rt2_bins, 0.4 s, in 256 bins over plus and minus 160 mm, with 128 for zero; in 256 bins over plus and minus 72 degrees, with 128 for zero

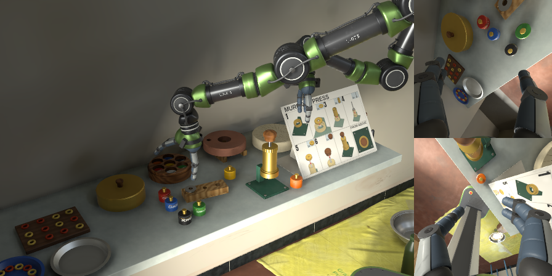R 429 70 304, 0 0 -100, 49 -87 0, 67, tips 0 -43 145, 12 42 147, -12 42 147. L 732 484 240, 48 0 -88, -88 0 -48, 126, tips 0 75 145, 12 -74 147, -12 -74 147. Base. Camera -75 1693 1061, 44 -78 -45, -88 -48 -4

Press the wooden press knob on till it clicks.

1 128 128 128 128 128 128 118 128 128 128 128 128 128 128 128 128 128 128 128 128 128 128 0 128 128 128 128 128 128 128 128 128 128 128 128
